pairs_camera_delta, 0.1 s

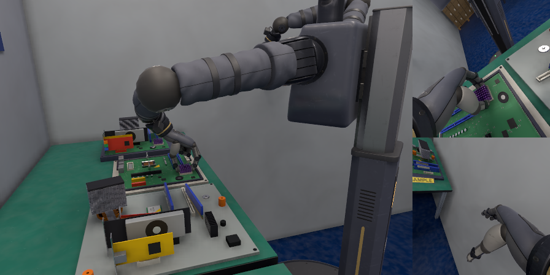R 245 -322 1382, 3 96 29, -80 -15 59, 96, tips 15 -12 123, 21 106 124, 4 106 125, -13 107 122, -28 104 102. L -69 99 957, 3 96 29, -96 11 -24, 31, tips 15 -22 124, 23 -68 125, 7 -68 124, -10 -43 56, -22 -42 51. Base. Camera 388, -3 -96 -29

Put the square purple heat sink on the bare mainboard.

R: position x=-2 y=+0 z=+0 rotation rx=+0.0 ry=+0.0 rz=+0.0 | L: position x=-1 y=+1 z=-1 rotation rx=-0.3 ry=+0.1 rz=-0.1 grip=-13 thumb thumb_x=-1 thumb_y=+0 thumb_z=+0 index index_x=+0 index_y=+1 index_z=+0 middle middle_x=+0 middle_y=+1 middle_z=+0 ring ring_x=+0 ring_y=+0 ring_z=+0 little little_x=+1 little_y=+0 little_z=+0 | base forward=+0 left=+0 turn_left=+0.0
